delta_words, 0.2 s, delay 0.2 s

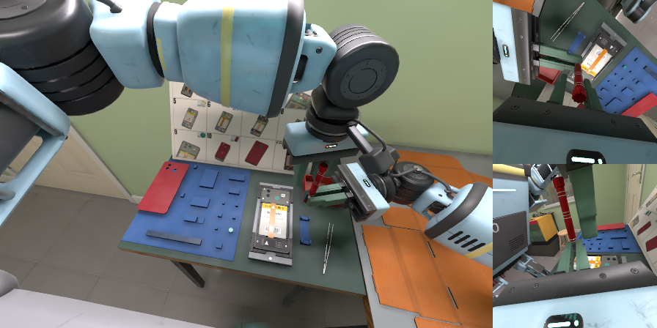R 131 332 202, -98 0 -18, -18 0 98, 7. L 119 299 228, 0 100 0, -98 0 -18, 30. Base. Head 9 49. Camera 443, 0 75 66, 100 0 0

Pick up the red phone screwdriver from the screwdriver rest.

R right 0 close 7 L right 6 down 3 near 27 tipleft 1 B500500500
